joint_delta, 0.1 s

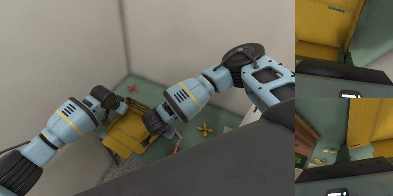R joints 99 30 -122 117 57 -86 151, 375 -210 22, 18 -39 -90, 81 58 -8, 0. L joints 70 5 -68 70 48 -68 5, 548 -56 31, 25 -32 -92, 79 62 0, 1. Torso joints 478. Base. Head -21 50. Camera 135 -28 596, 61 -23 -76, -36 -93 0

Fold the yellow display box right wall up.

R510510529514512479486500 L498500500499501503499499 B500500500
